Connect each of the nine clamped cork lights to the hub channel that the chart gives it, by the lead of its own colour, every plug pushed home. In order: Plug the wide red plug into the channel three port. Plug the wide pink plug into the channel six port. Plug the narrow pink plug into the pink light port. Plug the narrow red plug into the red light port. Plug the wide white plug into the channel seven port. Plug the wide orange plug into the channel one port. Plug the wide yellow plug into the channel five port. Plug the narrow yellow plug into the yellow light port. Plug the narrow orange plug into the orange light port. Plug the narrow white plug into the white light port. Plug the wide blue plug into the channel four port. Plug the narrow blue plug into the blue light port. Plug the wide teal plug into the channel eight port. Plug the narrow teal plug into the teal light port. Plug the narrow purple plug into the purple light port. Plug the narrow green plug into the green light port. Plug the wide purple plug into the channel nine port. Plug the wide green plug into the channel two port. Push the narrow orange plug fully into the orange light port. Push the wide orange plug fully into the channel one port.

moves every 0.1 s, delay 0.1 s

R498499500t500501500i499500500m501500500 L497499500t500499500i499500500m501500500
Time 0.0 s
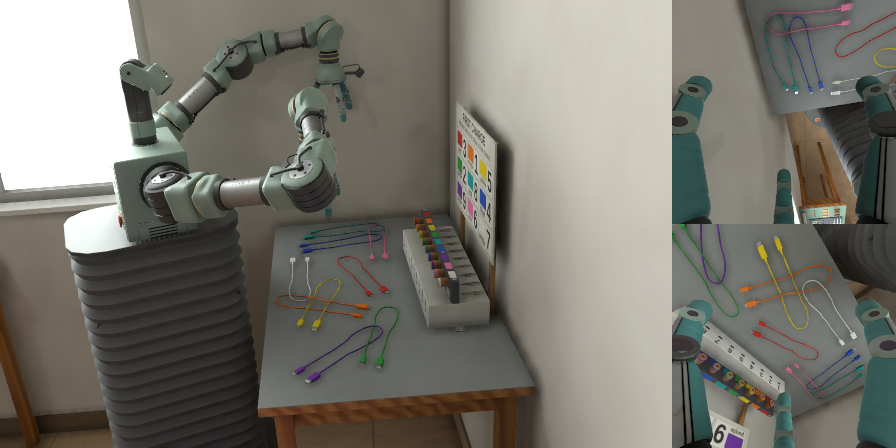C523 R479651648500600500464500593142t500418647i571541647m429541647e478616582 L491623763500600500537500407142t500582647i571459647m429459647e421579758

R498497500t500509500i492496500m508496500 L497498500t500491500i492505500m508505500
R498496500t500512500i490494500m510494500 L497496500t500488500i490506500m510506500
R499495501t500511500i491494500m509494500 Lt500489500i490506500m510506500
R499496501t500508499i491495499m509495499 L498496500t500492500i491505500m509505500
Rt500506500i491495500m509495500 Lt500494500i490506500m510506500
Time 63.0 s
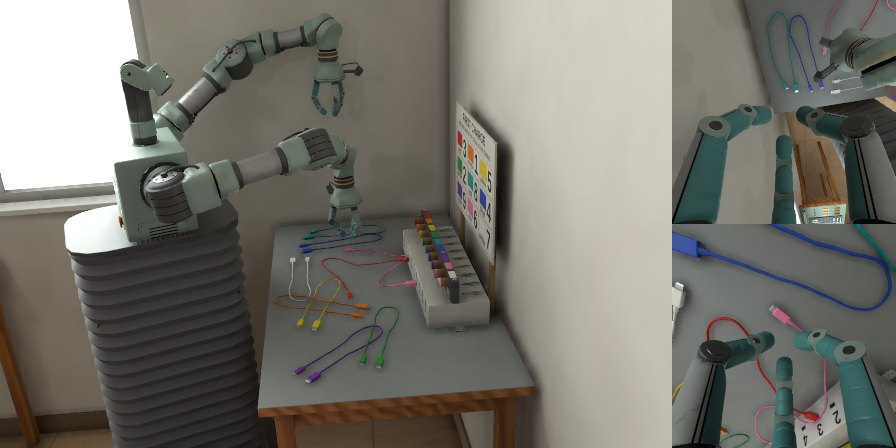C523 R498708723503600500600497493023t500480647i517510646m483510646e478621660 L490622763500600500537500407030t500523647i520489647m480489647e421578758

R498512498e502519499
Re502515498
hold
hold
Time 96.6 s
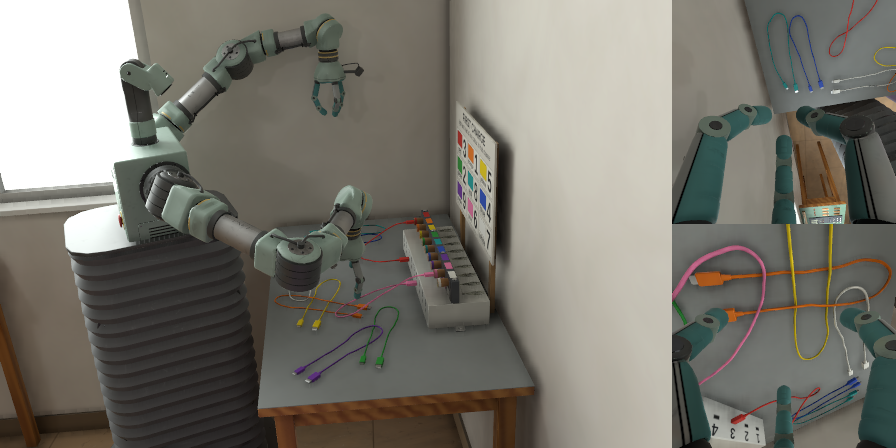C523 R491706647483595524446470579119t500433647i559534647m442533647e469655570 L490622763500600500537500407030t500523647i520489647m480489647e421578758

hold
R499499501
hold
R499500502
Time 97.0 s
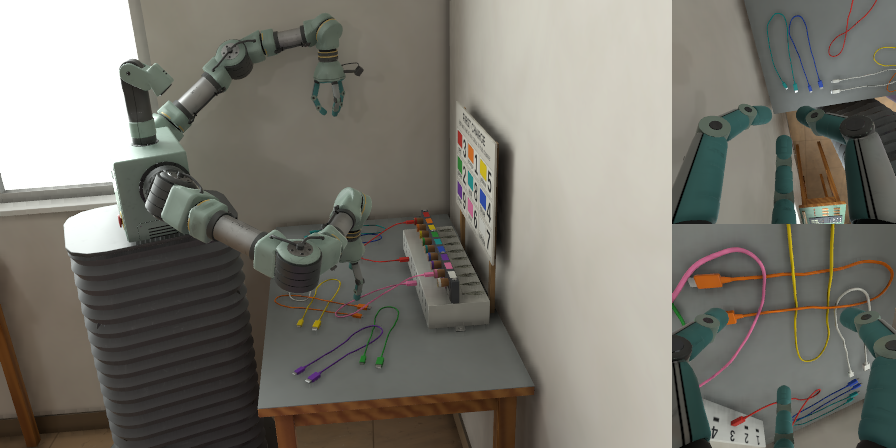C523 R491707647483595524446470579119t500433647i559534647m442533647e469656570 L490622763500600500537500407030t500523647i520489647m480489647e421578758

R500509502
R500518502
R500523502
R500521501
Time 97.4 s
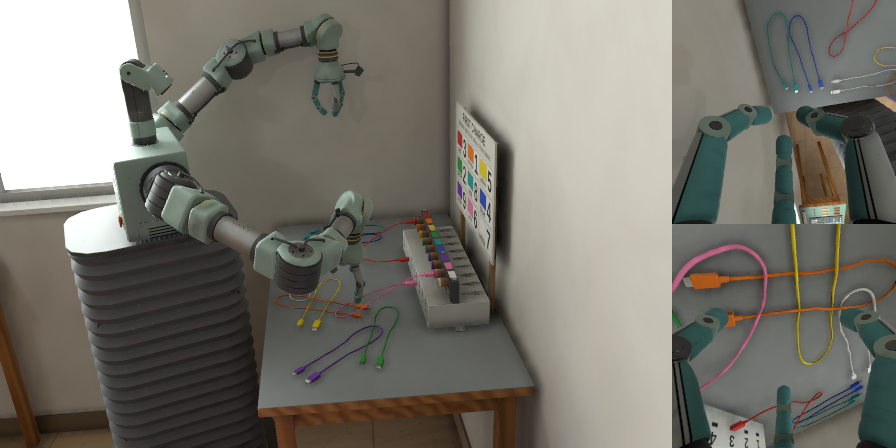C523 R491711648483595524446470578119t500433647i559534647m442533647e469658571 L490622763500600500537500407030t500523647i520489647m480489647e421578758

R500516501
R499511501
R500506504
R502502508
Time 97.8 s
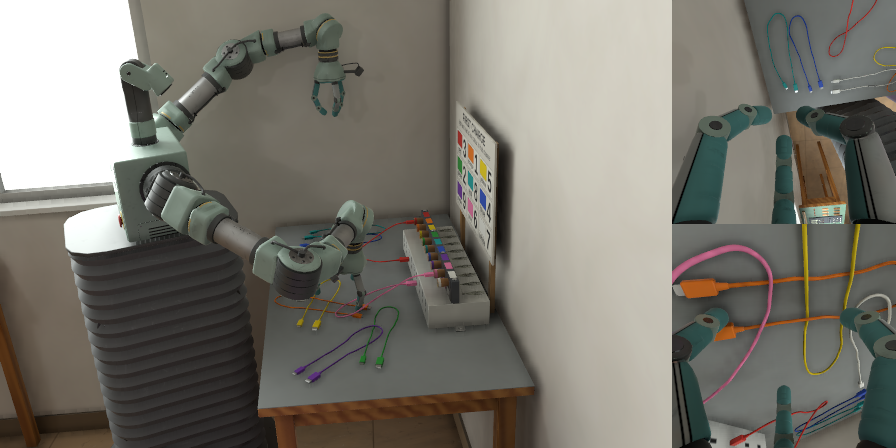C523 R491716648483595524446470579119t500433647i559534647m442533647e468661572 L490622763500600500537500407030t500523647i520489647m480489647e421578758

R504500512
R506500515
R507500517
R507500519501500500500
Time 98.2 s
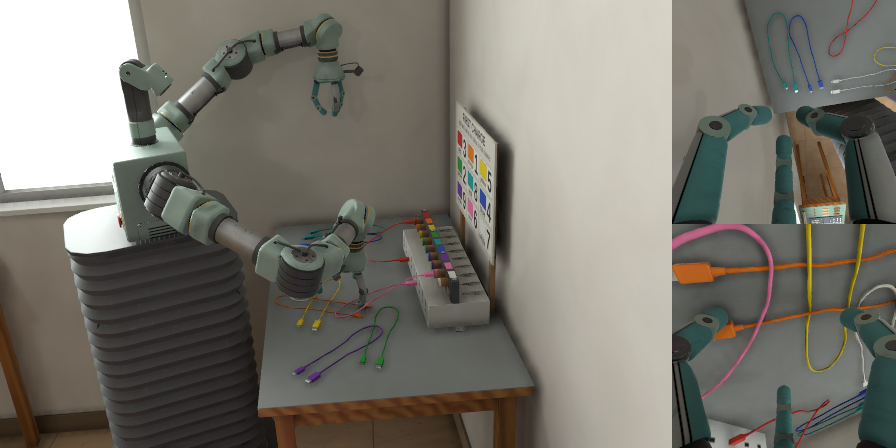C523 R493716652483596524446471579119t500432647i559534647m442533647e471661575 L490622763500600500537500407030t500523647i520489647m480489647e421578758

R507500521
R506500522
R506500524t500501500
R505500525
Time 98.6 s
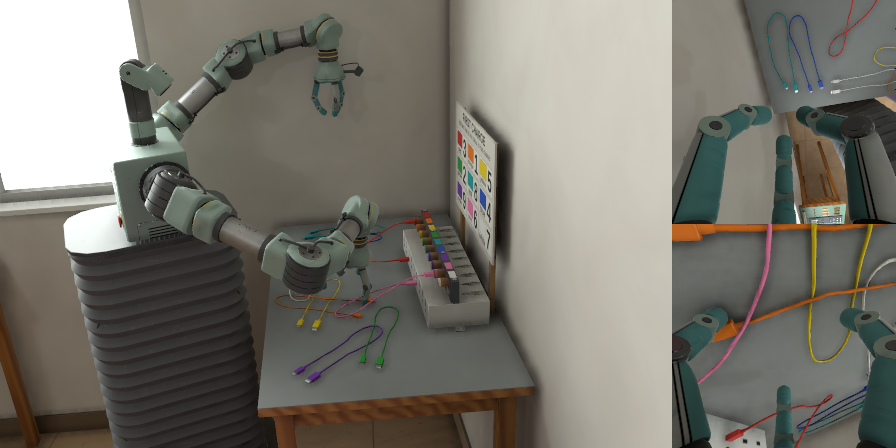C523 R496716658484596524446471579119t500432647i559534647m442533647e473662581 L490622763500600500537500407030t500523647i520489647m480489647e421578758

R505500525
R504500525t500501500
R503500525
R502499525
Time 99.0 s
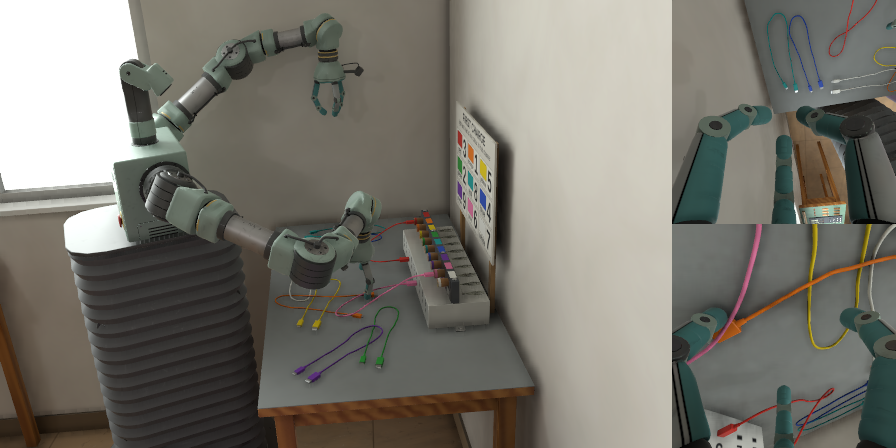C523 R498716665484596524446471579119t500432646i559534647m442533647e476663588 L490622763500600500537500407030t500523647i520489647m480489647e421578758

R501499525t500502500
R500499523
R500499521
R499499520
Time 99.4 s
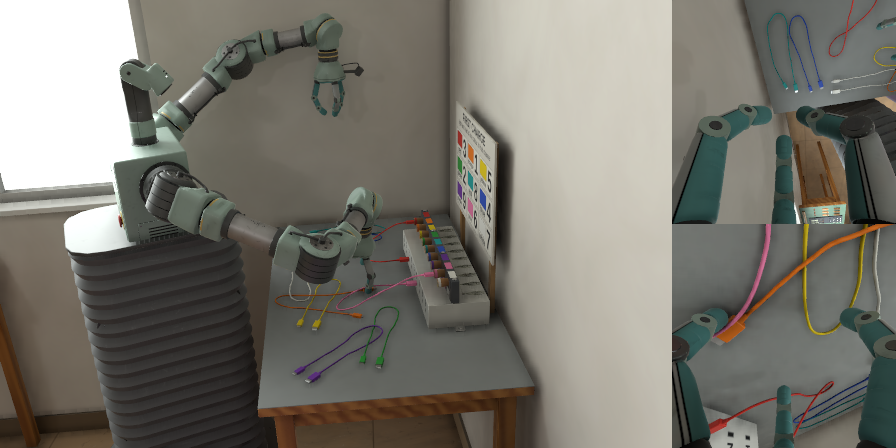C523 R499716673483596524446471579118t500433646i559534647m442533647e478663595 L490622763500600500537500407030t500523647i520489647m480489647e421578758

R499499517t500501501
R498499515
R499497508
R498494502
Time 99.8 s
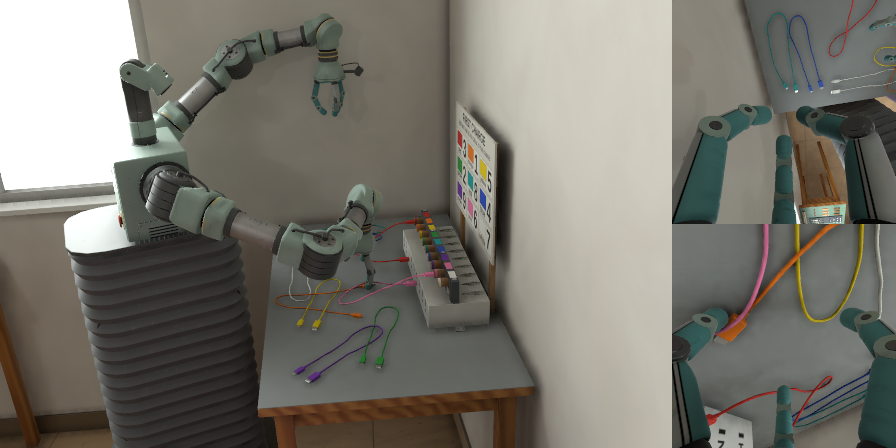C523 R499716677483596524446471579119t500433647i559534647m442533647e480664599 L490622763500600500537500407030t500523647i520489647m480489647e421578758

R499489497
R499483493t500499500
R499479493t500499500
R499478494
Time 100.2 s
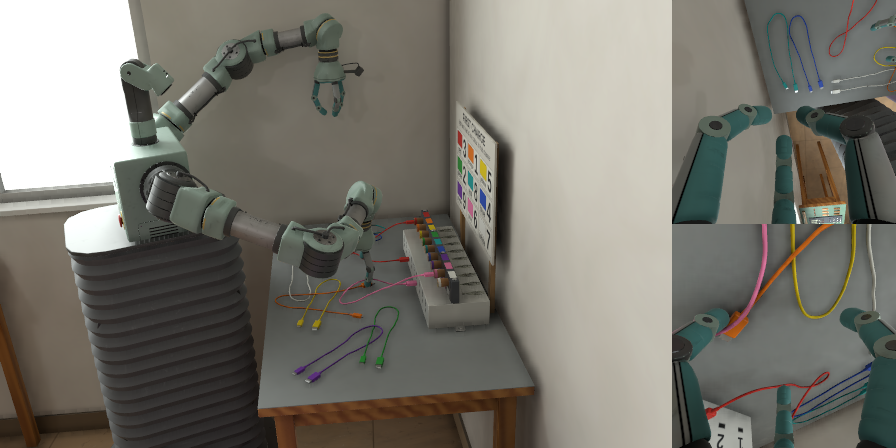C523 R499712676483595525446470579118t500433647i559534647m442533647e480661597 L490622763500600500537500407030t500523647i520489647m480489647e421578758

R499483496
hold
hold
hold
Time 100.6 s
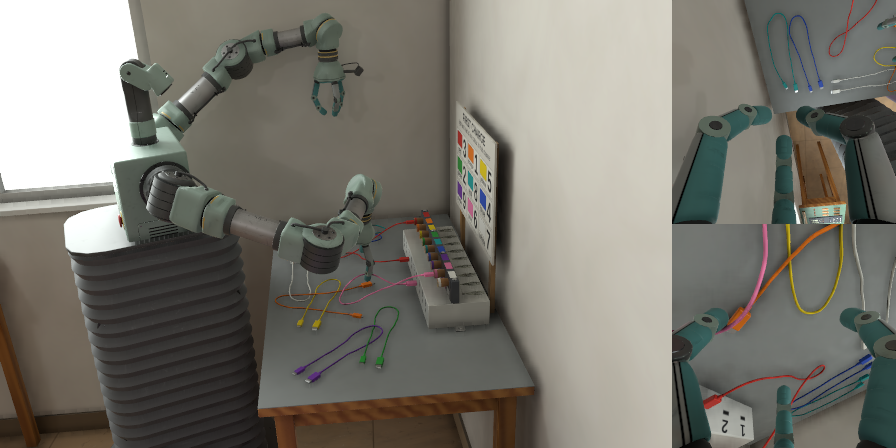C523 R499708675483595525446470579119t500433647i559534647m442533647e480659596 L490622763500600500537500407030t500523647i520489647m480489647e421578758

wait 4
R499498501
hold
hold
R498507501
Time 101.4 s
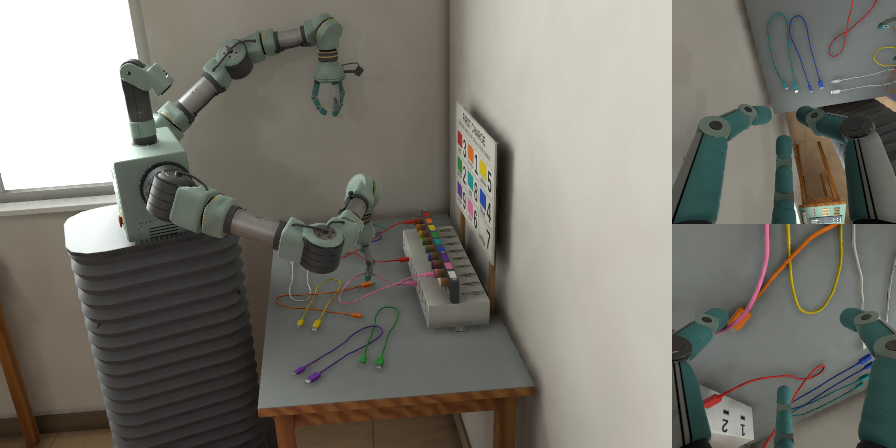C523 R499708675483595525446470579119t500433647i559534647m442533647e481659596 L490622763500600500537500407030t500523647i520489647m480489647e421578758

R498514500
R498520499
R498519497
R498514493
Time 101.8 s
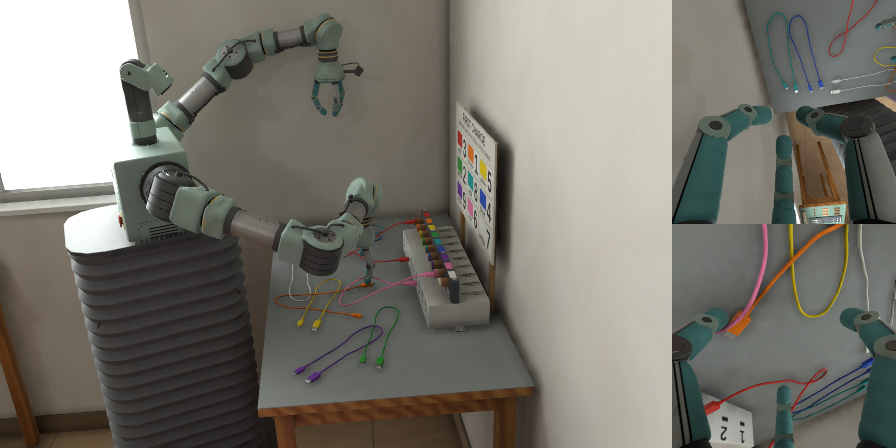C523 R499712675483595525446470579119t500433647i559534647m442533647e479662597 L490622763500600500537500407030t500523647i520489647m480489647e421578758

R498508488e495509493
R498503483
R497500478
R497498475
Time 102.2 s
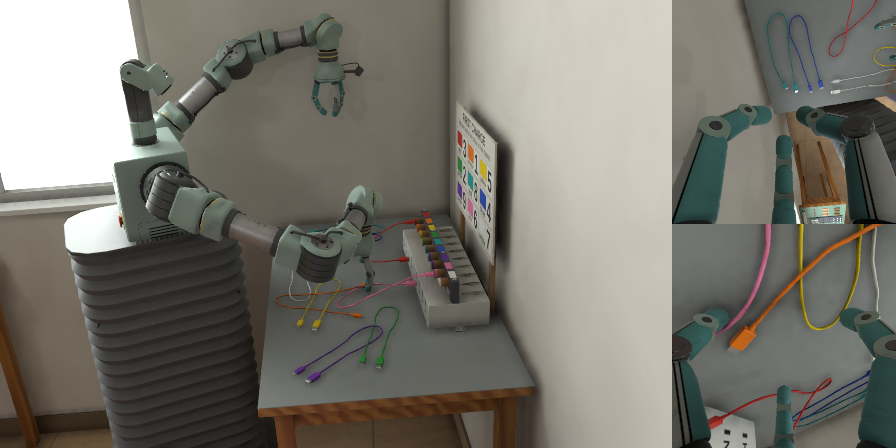C523 R498715672483595525446470579119t500433647i559534647m442533647e478664593 L490622763500600500537500407030t500523647i520489647m480489647e421578758

R497497474
R496496476
R496493480
R497486485
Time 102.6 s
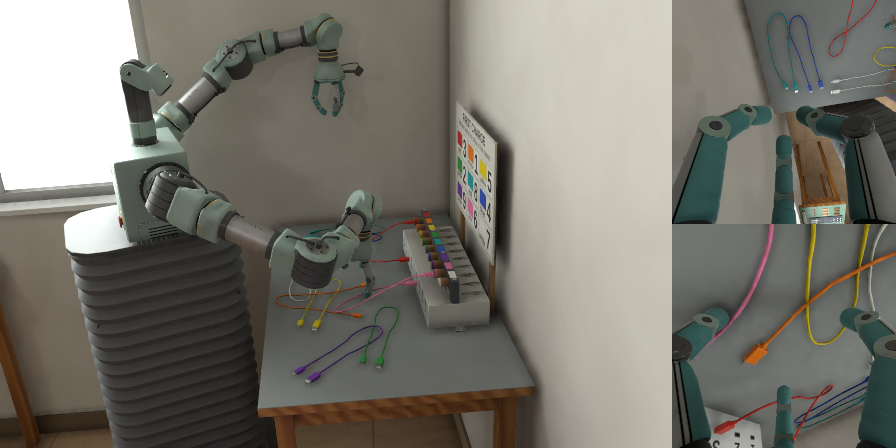C523 R498715664483595525446470579119t500433647i559534647m442533647e475662586 L490622763500600500537500407030t500523647i520489647m480489647e421578758

R498480489
R498474494
R498473497
R498479499
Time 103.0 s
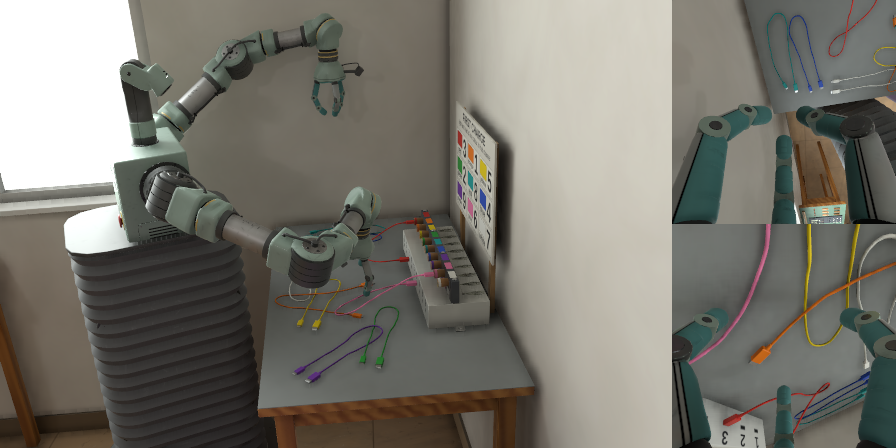C523 R497709660483595525446470579119t500433647i559534647m442533647e476658583 L490622763500600500537500407030t500523647i520489647m480489647e421578758

hold
hold
hold
hold
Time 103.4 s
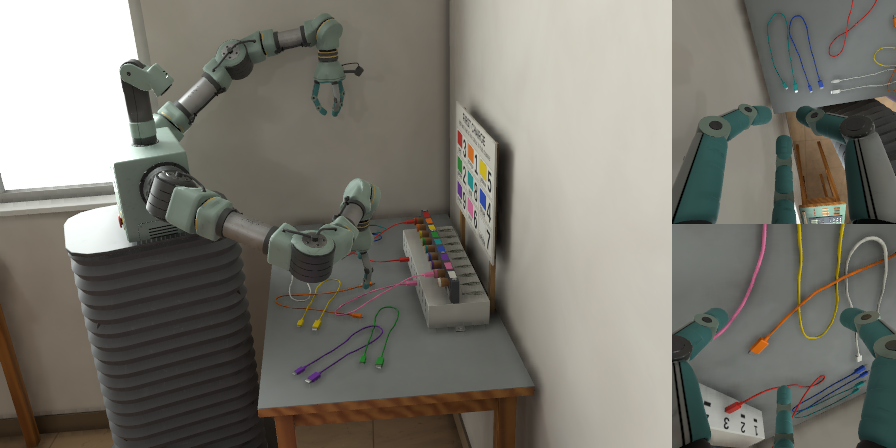C523 R497706660483595525446470579119t500433647i559534647m442533647e476656582 L490622763500600500537500407030t500523647i520489647m480489647e421578758

R500491500t500504500i497498500m504498500
R501482499t500512500i490494500m510494500
R502473497i490494500m511494500
R502468495t500509500i490494500m511494500
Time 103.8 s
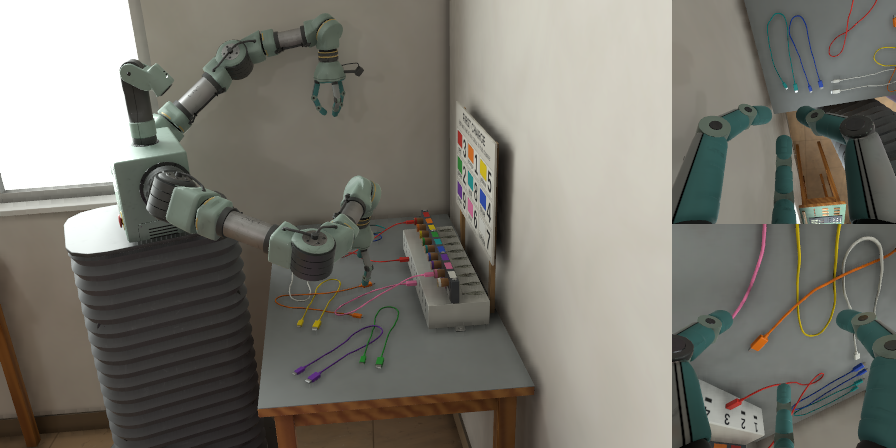C523 R498702660483595525446470579101t500442647i551529647m450529647e477654582 L490622763500600500537500407030t500523647i520489647m480489647e421578758

R502471495i490494500m510494500
R501476496t500503500i490494500m510494500
R500485498t500504500i490494500m510494500
Rt500507500i490494500m510494500
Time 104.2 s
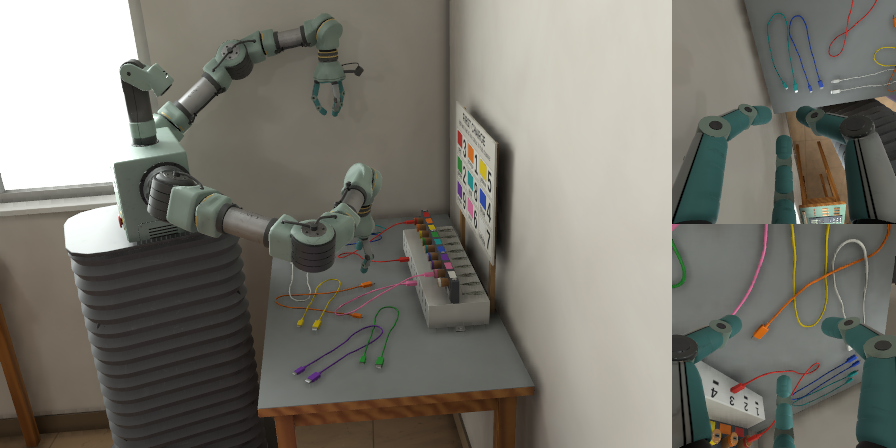C523 R498694658483595525446470579078t500448647i539522647m462522647e477649581 L490622763500600500537500407030t500523647i520489647m480489647e421578758

Rt500508500i489494500m510494500
Rt500511500i489494500m510494500
Rt500512500i489494500m511494500
Rt500512500i489494500m510494500
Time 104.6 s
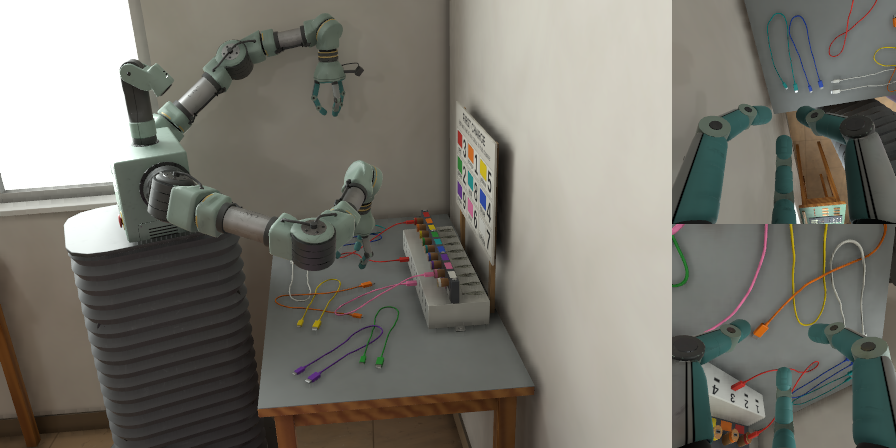C523 R498694658483595525446470579054t500459647i528516647m472516647e477649581 L490622763500600500537500407030t500523647i520489647m480489647e421578758

Rt500513500i495497500m505497500
Rt500513500i495497500m504497500
R499498501t500504498i495497498m505497498
R497498504500498500500t500501500i499499500m501500500
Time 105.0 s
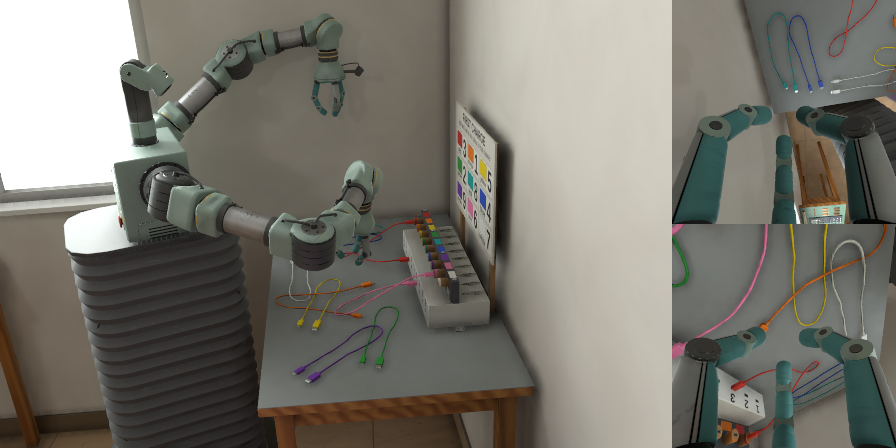C523 R498694658483595525446470579034t500473647i521512647m479512646e477649581 L490622763500600500537500407030t500523647i520489647m480489647e421578758

R495497510500496499500t500504499i496498499m504498499e505497510
R491497516500493498500t500513497i488493495m512493495e507492513
R487496522500490497500t500501500i500500501m500500501e510486518
R484496526500487496500t500500501i503502501e511480519
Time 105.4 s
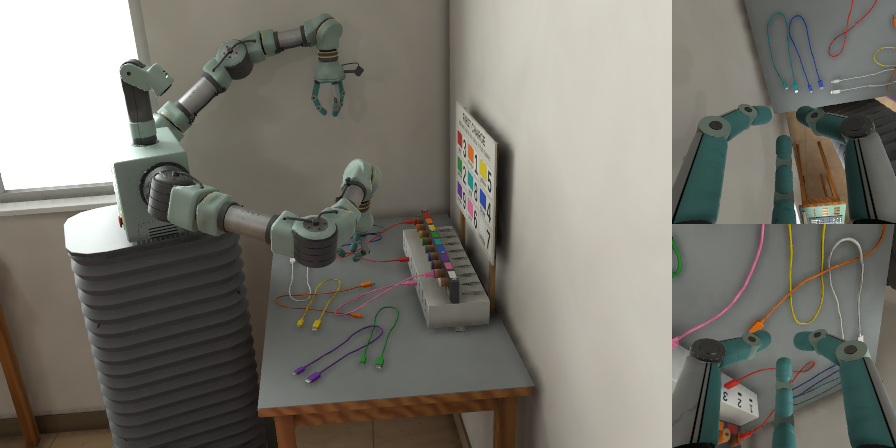C523 R497693662483596524441471575018t500480645i513508644m487507644e479647584 L490622763500600500537500407030t500523647i520489647m480489647e421578758

R481496528499485495500t500497502m493504503e512476522
R479497528498483494500e513470527
R478498527498482494500e512465527
R478499523497481493500e511460528
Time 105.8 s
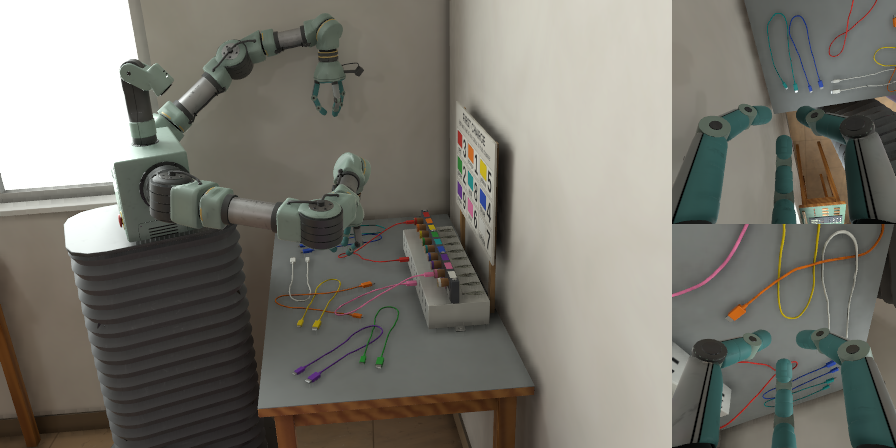C523 R491693671485597519427476564030t500477647i520512646m480511647e483638591 L490622763500600500537500407030t500523647i520489647m480489647e421578758

R479500518496481493500e508456527
R482500512495482492500e506454528
R485501505494483492500e503453527
R490501499494485492500e499451524
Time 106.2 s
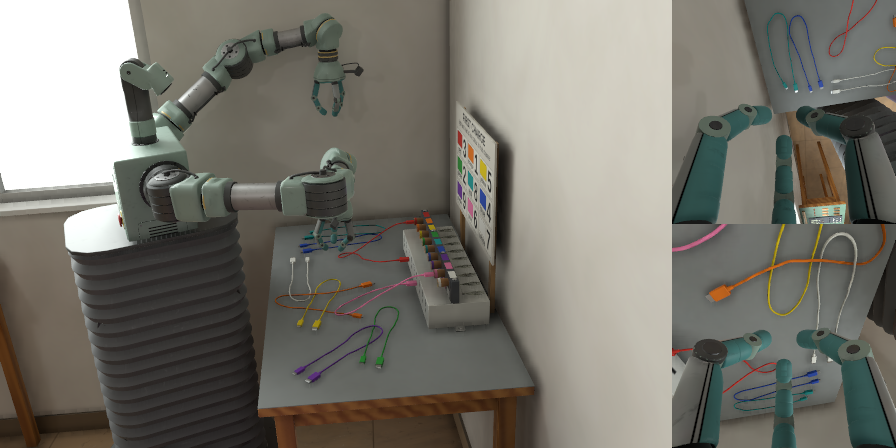C523 R485693675490599511413486547030t500477647i520512646m480511647e485624599 L490622763500600500537500407030t500523647i520489647m480489647e421578758

R493501494494487493500e497455521
R497500490494489493500e495458518
R499499488494491494500e494462516
R501498488495492494500e493466514
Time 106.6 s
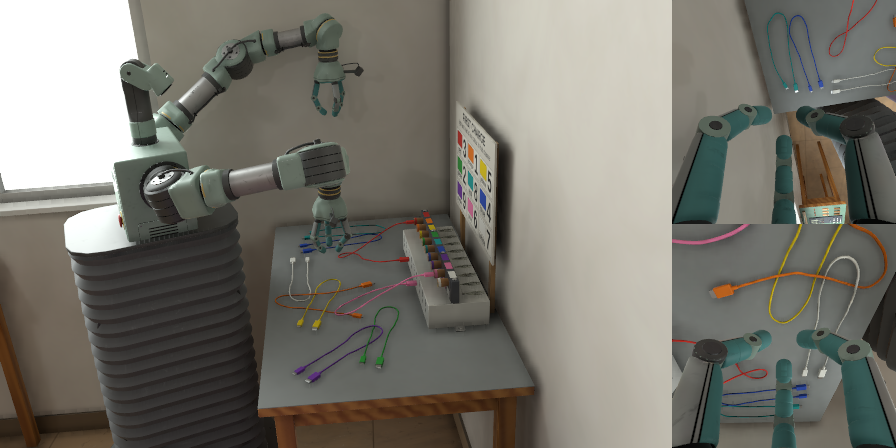C523 R484694673496600505407494538030t500477647i520512646m480511647e484609604 L490622763500600500537500407030t500523647i520489647m480489647e421578758

R501498488496494496500e494475511
R501498491497496497500e496484508
R501498494498498498500e498491505
hold
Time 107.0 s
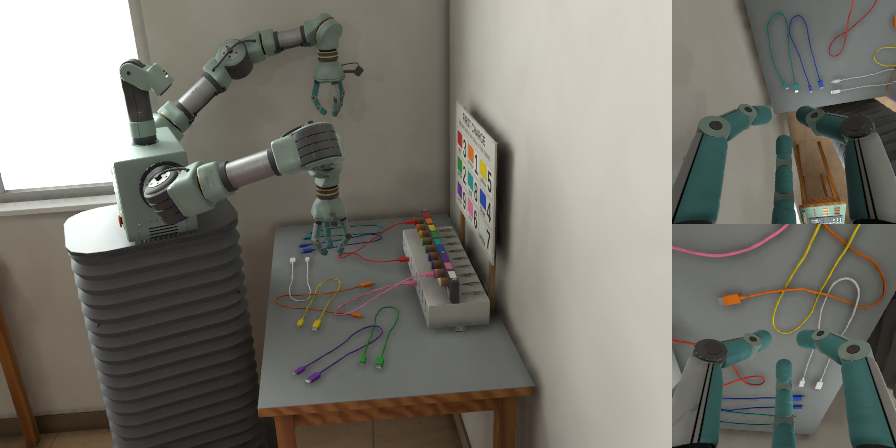C523 R485694670500600501405499533030t500477647i520512646m480511647e482602607 L490622763500600500537500407030t500523647i520489647m480489647e421578758

hold
hold
hold
R493500504500492501500
R487501509500484502500
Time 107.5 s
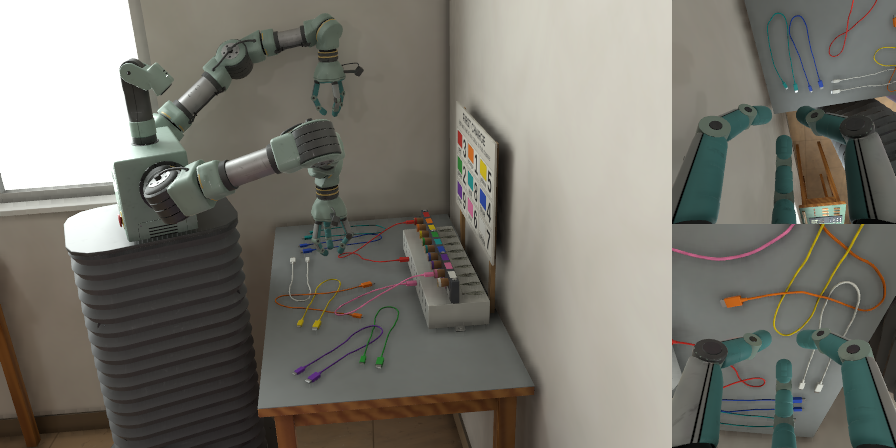C523 R485694670500600500405500531030t500477647i520512646m480511647e482602607 L490622763500600500537500407030t500523647i520489647m480489647e421578758

R479503516500471504500
R474505521500462506500
R471507525500455508500
R470508527499453509500
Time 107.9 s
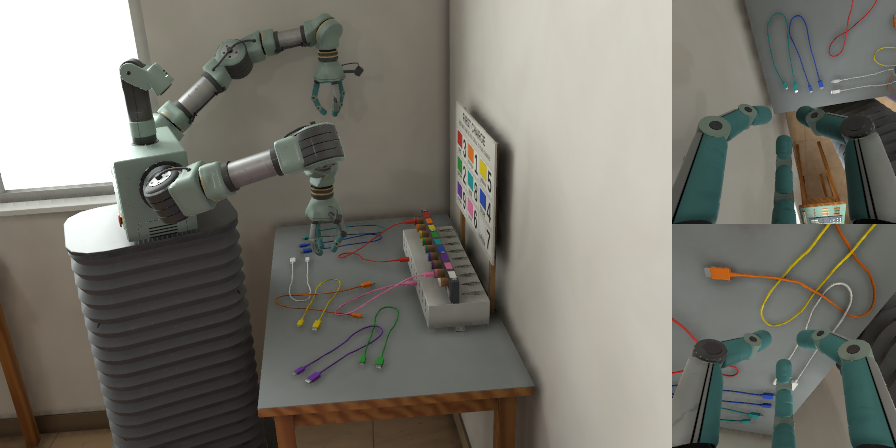C523 R478695675494600499400494496030t500477647i520512646m480511647e484606612 L490622763500600500537500407030t500523647i520489647m480489647e421578758

R469509528498452507500
R468510528499451505500
R467511527501451500500e502518541
R468511526504451496500
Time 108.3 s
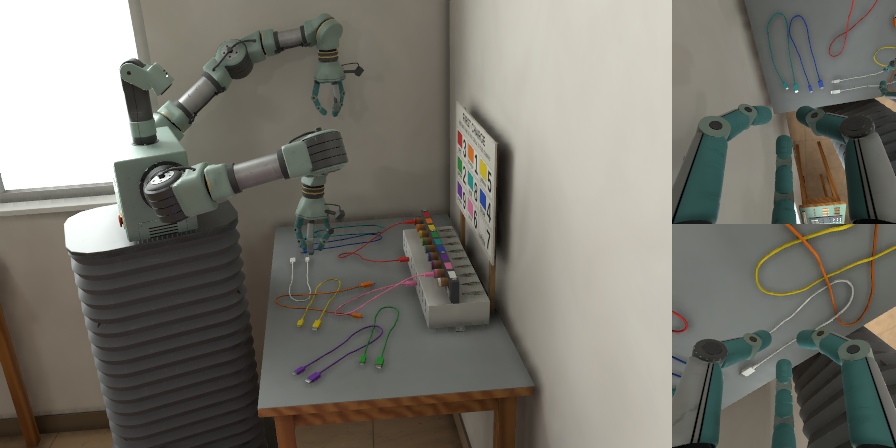C523 R469699684490599493416488446030t500477647i520512646m480511647e486612624 L490622763500600500537500407030t500523647i520489647m480489647e421578758

R469512525509453492500
R471512522515456489500
R474513519522459487500
R477512516528463487500
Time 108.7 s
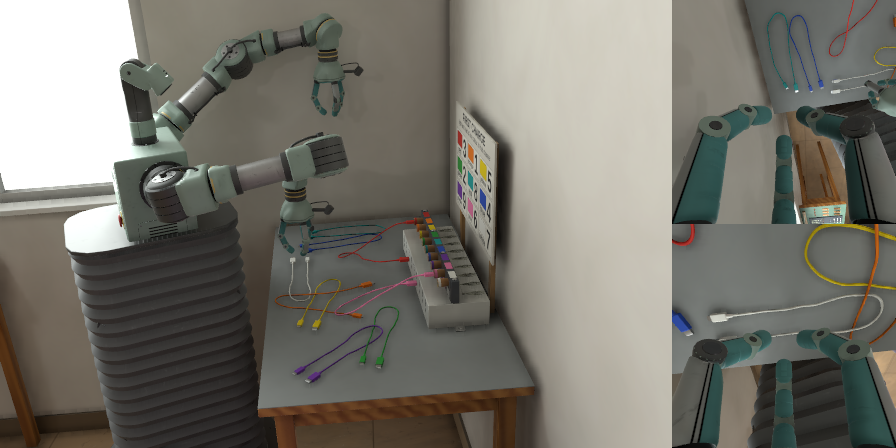C523 R460703692502600504452504412030t500477647i520512646m480511647e486619630 L490622763500600500537500407030t500523647i520489647m480489647e421578758

R480512513532468489500
R483511511535472491500
R486512510538475493500
R489512508539477495500
